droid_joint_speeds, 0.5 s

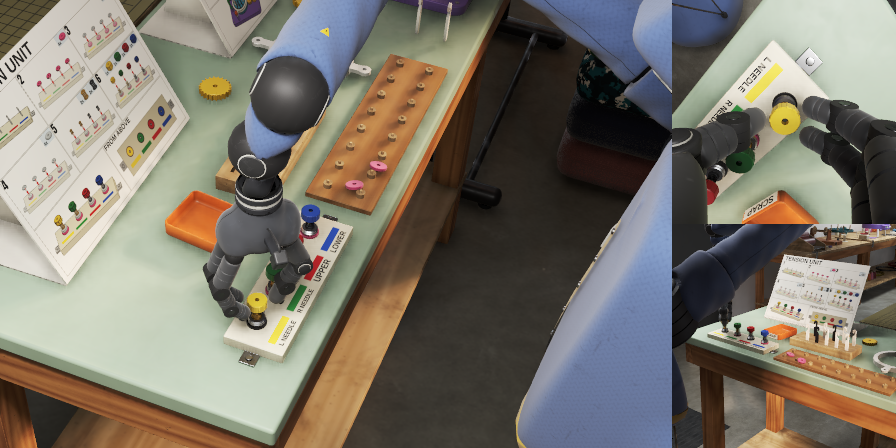R joints 116 -2 -98 109 -72 22 148, 536 237 933, 0 0 -100, 58 81 0, 31, tips 0 -28 176, 15 25 178, -15 26 178. Torso joints 544. Base. Camera -86 1071 2071, 37 -62 -69, -82 -56 6

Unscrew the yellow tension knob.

[0.06, -0.01, -0.06, 0.01, 0.09, 0.03, 0.02, 0.85, 0.000, 0.006, -0.001, 0.000, -0.008, 0.000, 0.000, -0.008, 0.000, -0.001, 0.000, 0.000, 0.000]
